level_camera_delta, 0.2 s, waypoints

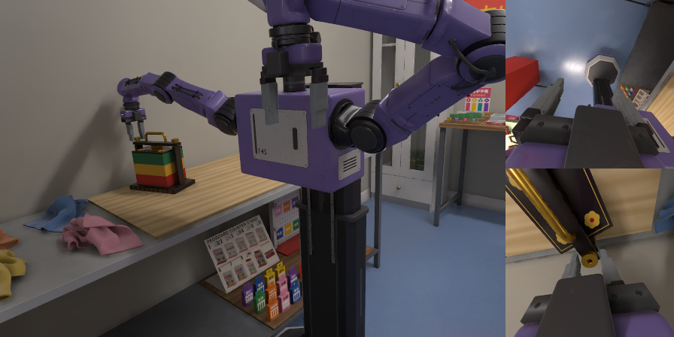R -533 276 1579, 0 100 0, -72 0 -69, 39. L 65 100 638, 0 100 0, -71 0 71, 94. Base. Camera 510, -2 28 96, 100 8 0

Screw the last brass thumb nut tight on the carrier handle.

R500499500500501500461 L501500500 B501500500
